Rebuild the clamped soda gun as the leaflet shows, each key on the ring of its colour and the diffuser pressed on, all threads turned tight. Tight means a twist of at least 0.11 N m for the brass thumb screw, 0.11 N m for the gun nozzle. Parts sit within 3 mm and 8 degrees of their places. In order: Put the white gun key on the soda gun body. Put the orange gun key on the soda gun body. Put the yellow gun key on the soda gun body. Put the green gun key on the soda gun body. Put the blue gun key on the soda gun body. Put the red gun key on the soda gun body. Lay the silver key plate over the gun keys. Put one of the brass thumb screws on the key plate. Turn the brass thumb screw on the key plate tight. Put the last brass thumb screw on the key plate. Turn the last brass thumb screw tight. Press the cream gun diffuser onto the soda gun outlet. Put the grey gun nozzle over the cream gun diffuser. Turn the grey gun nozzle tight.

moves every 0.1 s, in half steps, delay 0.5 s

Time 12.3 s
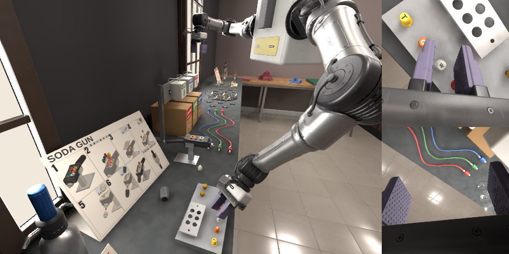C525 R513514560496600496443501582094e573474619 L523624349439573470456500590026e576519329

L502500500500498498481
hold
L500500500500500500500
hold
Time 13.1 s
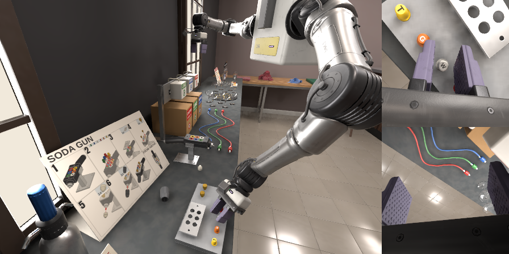C525 R513514560496600496443501582094e573474619 L523628349439574470455500589026e575523331

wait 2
L500484500
L500464502
L498440516
L494424536
L492432564
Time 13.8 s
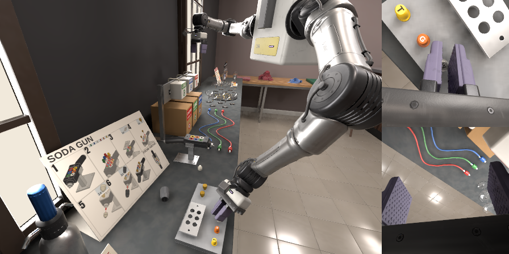C525 R513514560496600496443501582094e573474619 L524628349439573470455500589012e575523331

L488446586500498500500
L486456598e462512518
L486458598e456518524
L488460598500498502500e454524530
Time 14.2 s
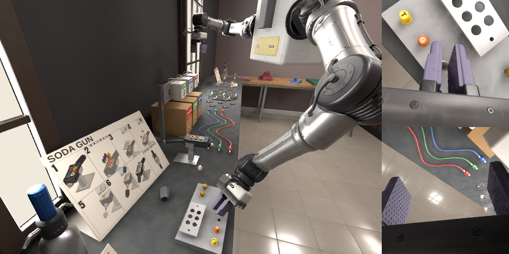C525 R513514560496600496443501582094e573474619 L524621351439573470455500589012e577518328

L490460598
L488460598500498500500
L488460598
L488460598
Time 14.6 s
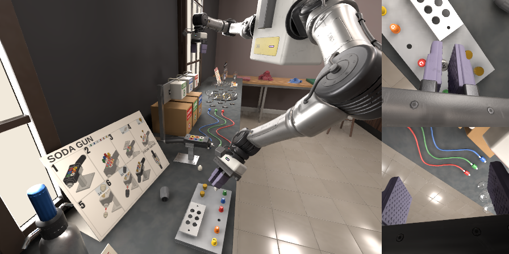C525 R513514560496600496443501582094e573474619 L521608368440574469455500589012e573516329

L488460598e440528560
L488464598500498500500
L486470600
L488482604500498500500
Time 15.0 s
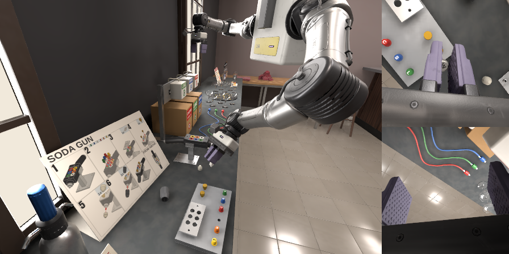C525 R513514560496600496443501582094e573474619 L519599389440573468453500588012e563522336

L488492602
L490504592500498500500
L492516574
L494526544
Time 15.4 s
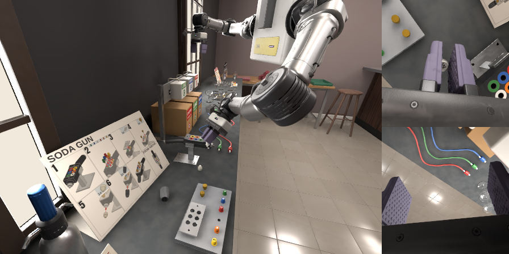C525 R513514560496600496443501582094e573474619 L517590411440573468453500588012e551529349

L498530516
L500520502500500500500
hold
L500500500
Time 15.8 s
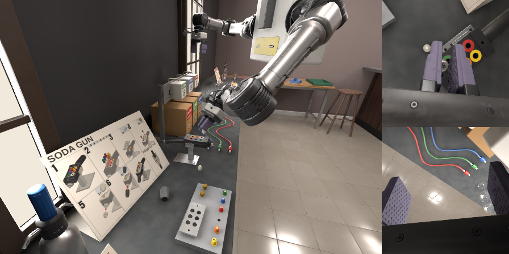C525 R513514560496600496443501582094e573474619 L514588433441573467451500587012e541537368

hold
hold
hold
L498502500
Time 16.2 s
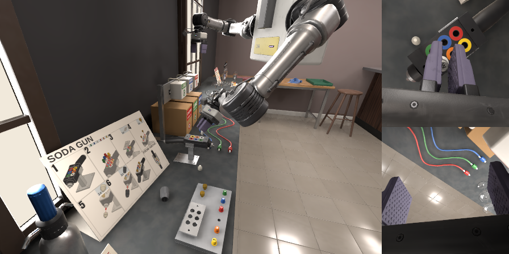C525 R513514560496600496443501582094e573474619 L514593439441573466451500587012e541541375

L498506500
L500508500
L500510500
L498512500
L498512500
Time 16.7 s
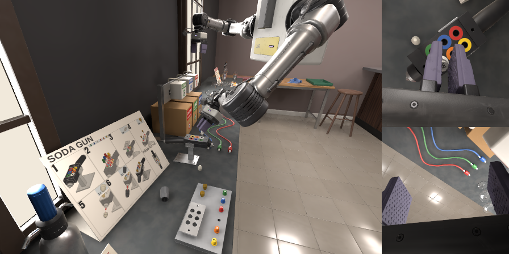C525 R513514560496600496443501582094e573474619 L514593439441573467451500587012e541541375

L500510500
L500510500
L500512502
L500512502
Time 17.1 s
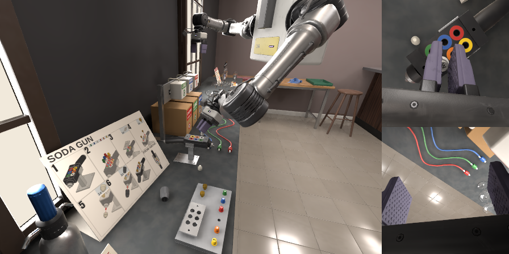C525 R513514560496600496443501582094e573474619 L513595439441573466451500587012e541541375

L500508500500500500510
L500504498500500500507
hold
L500500500
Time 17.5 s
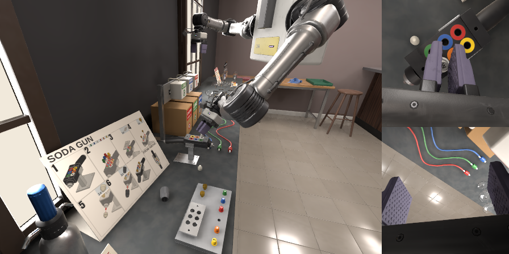C525 R513514560496600496443501582094e573474619 L513597439441573466451500587012e542542375

hold
hold
hold
hold
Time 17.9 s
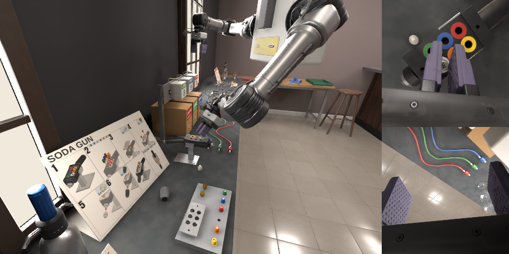C525 R513514560496600496443501582094e573474619 L513599439441573467451500587012e542543376

L500484500
L500466494500500500507
L502462462e496472460
L504468428500502502500
L506484404
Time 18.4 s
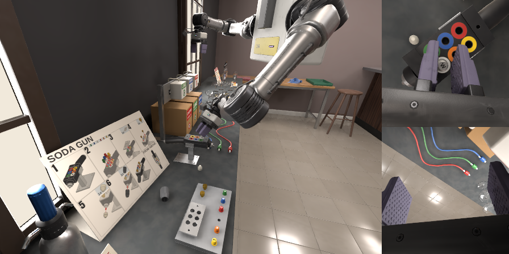C525 R513514560496600496443501582094e573474619 L513599439441573467451500587019e542543376

L508502396500502500500
L510516396
L510524396500502500500
L508528396
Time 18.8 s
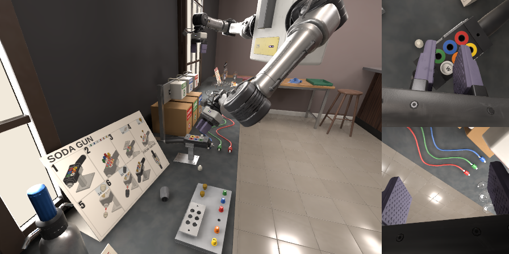C525 R513514560496600496443501582094e573474619 L513593434440573467451500587026e541540372

L508528396e550460438
L508528396498502502500e548460444
L508528396
L508528396
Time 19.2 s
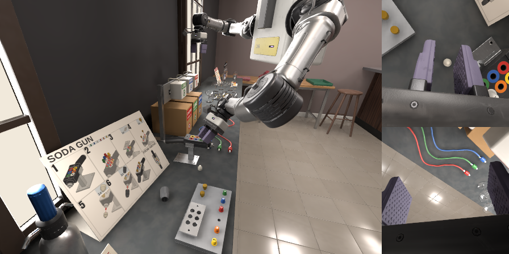C525 R513514560496600496443501582094e573474619 L515594411440573468453500588026e549531352

L508526396
L508528396
L510528396500502500500
L510528398e536474478
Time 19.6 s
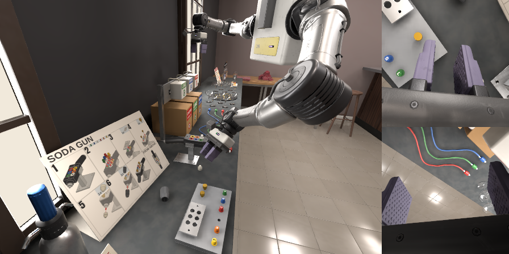C525 R513514560496600496443501582094e573474619 L517600388438572468454500589026e561523338

L510532400e526480484
L506546412
L506558428500502500500
L504554456
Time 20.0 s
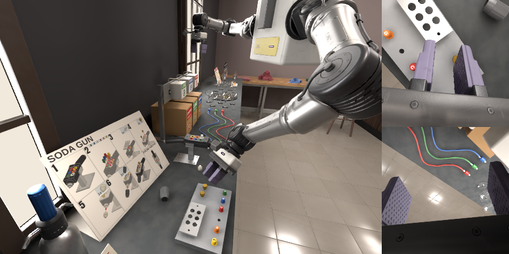C525 R513514560496600496443501582094e573474619 L518606365438572468454500589026e572516329

L502540480
L500520496
L500506500
hold
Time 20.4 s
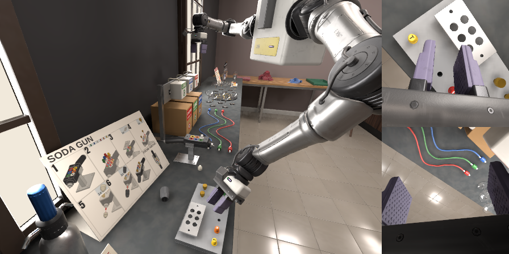C525 R513514560496600496443501582094e573475619 L520615344438572469455500589026e578513326

hold
L498510500
L498522500
L500528502
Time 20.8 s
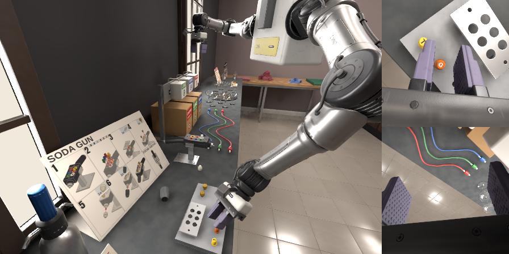C525 R513514560496600496443501582094e573475619 L520622340438572469456500590026e578517328

L502526500
L500514500
hold
hold
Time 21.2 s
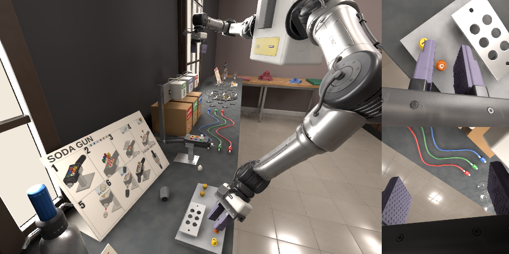C525 R513514560496600496443501582094e573475619 L520624339438572469455500590026e578518328

L502500498500500500482
hold
hold
hold
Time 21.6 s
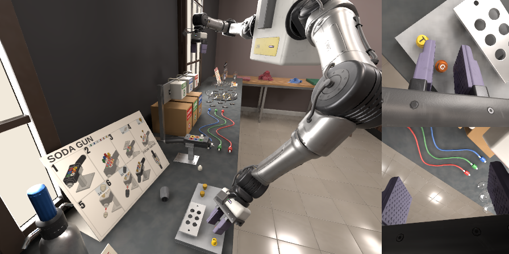C525 R513514560496600496443501582094e573475619 L520628340438572469455500590026e576522330

hold
hold
hold
hold
hold
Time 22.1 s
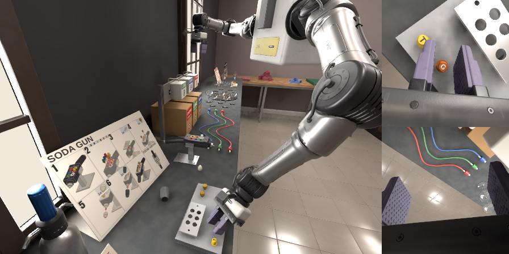C525 R513514560496600496443501582094e573475619 L520628339438572469455500590026e576522330

hold
L500484500
L500466504
L496442516
L494426536e504456480
L492436564
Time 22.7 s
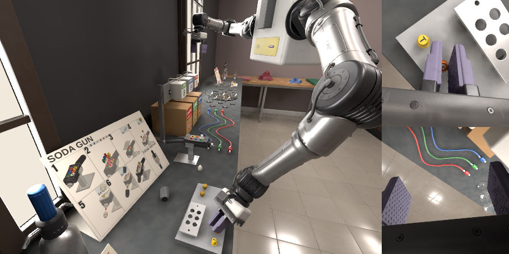C525 R513514560496600496443501582094e573475619 L520628339438572469455500590012e577522330

L488454588500498500500
L486464602
L484466602
L486466598
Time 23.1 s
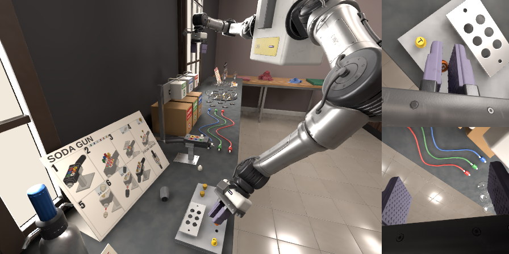C525 R513514560496600496443501582094e573475619 L520619342438572469455500589012e578517327

L486466600500498500500e452522530
L486468600e446524536
L486468598e446528542
L488468598500498500500
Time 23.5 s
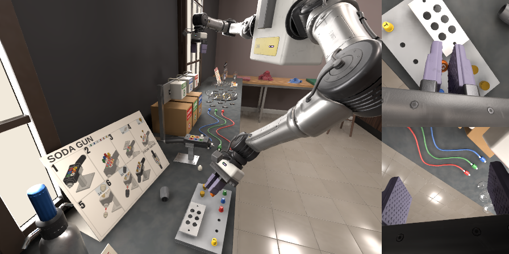C525 R513514560496600496443501582094e573474619 L517608361438572469455500589012e575514327

L486466600
L486466600
L486468598500498500500
L488472600
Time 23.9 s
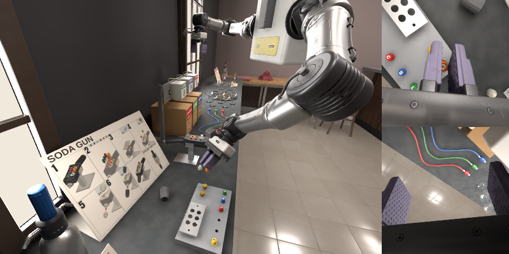C525 R513514560496600496443501582094e573474619 L515601383438572468454500589012e565519334

L486478602e444530580
L486486604500498500500e446530588
L486494602
L490508588500498500500
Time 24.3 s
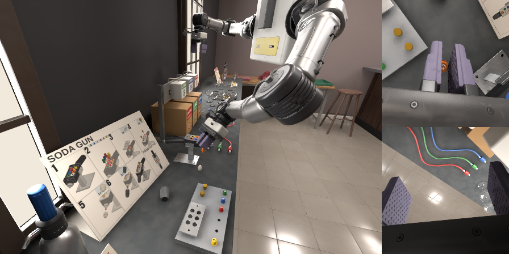C525 R513514560496600496443501582094e573474619 L512593405439572467453500588012e554526345

L492520568
L494528538
L498530514
L500518502
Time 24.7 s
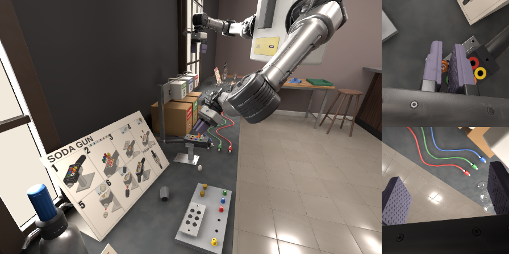C525 R513514560496600496443501582094e573475619 L509589428439572466451500587012e542533362

L500506500
hold
hold
L500500500
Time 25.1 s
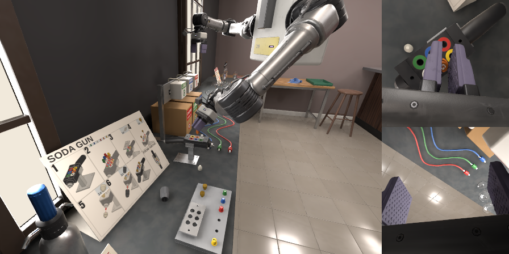C525 R513514560496600496443501582094e573475619 L507594440440572466451500587012e538539377

L500504500
L500508500
L500510500
L498510500
L500510500
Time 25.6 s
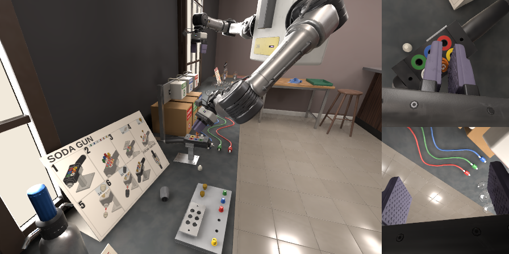C525 R513514560496600496443501582094e573474619 L507595440440572466451500587012e538540377

L500510500
L500510500500498500510
L500506500500498500507
hold
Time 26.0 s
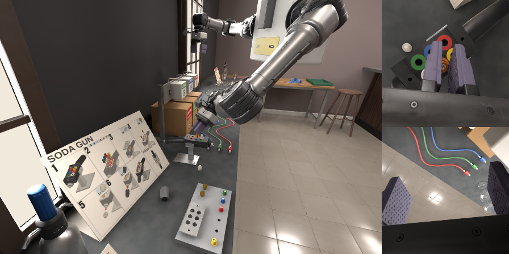C525 R513514560496600496443501582094e573474619 L507597440439572466451500587012e539540378

hold
hold
hold
hold
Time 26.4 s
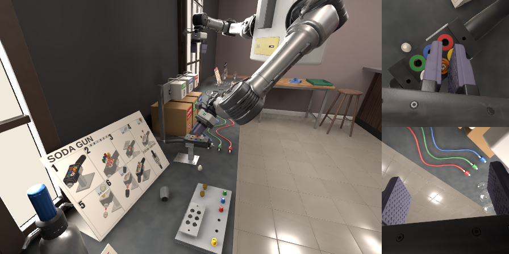C525 R513514560496600496443501582094e573474619 L507599440440572465450500587012e539541378

hold
L500482500
L500466494500500500507
L502462464500502500500
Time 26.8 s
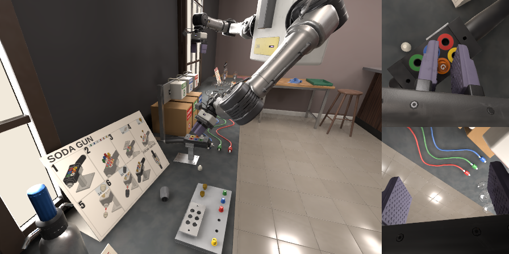C525 R513514560496600496443501582094e573474619 L507599440440572465450500587019e539541378

L508468430
L510484404498502502500
L510500398500502502500
L510514396500502500500e540460414
L510520396
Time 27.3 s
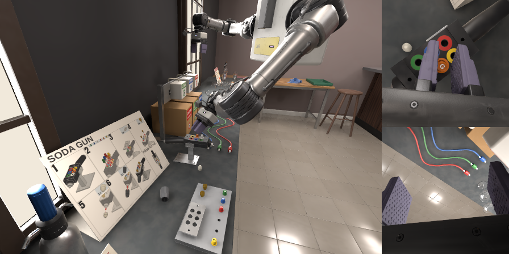C525 R513514560496600496443501582094e573474619 L507595440440572465450500587019e539540377

L508524396
L510526396500502500500
L512524396
L512524396
